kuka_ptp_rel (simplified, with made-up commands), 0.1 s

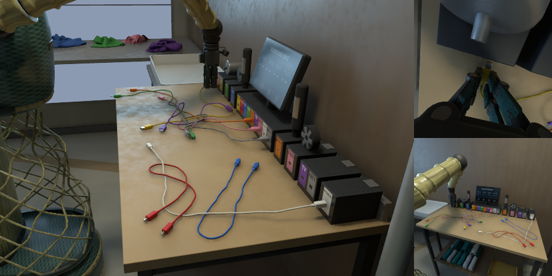R joints 113 1 46 80 -53 -56 53, 797 131 47, 0 0 -100, 9 -100 0, 15. Torso joints 659. Base. Camera 564 -1401 523, 13 89 -43, 99 -13 2

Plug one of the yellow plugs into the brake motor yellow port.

PTP_REL {A1 -0.14, A2 -0.11, A3 0.03, A4 -0.43, A5 0.10, A6 -0.18, A7 -0.23}
GRIP(0.2)
